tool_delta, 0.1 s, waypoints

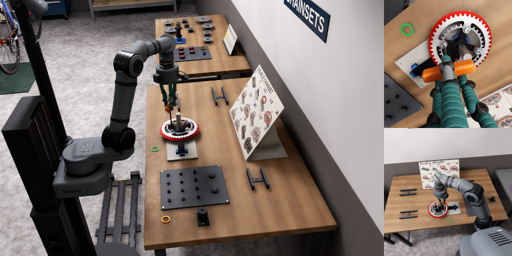R -144 876 1467, 0 100 0, -26 0 97, 27. Base. Camera 1070, -3 57 82, 100 5 0

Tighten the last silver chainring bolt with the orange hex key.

R501499503500500501473 B500500500
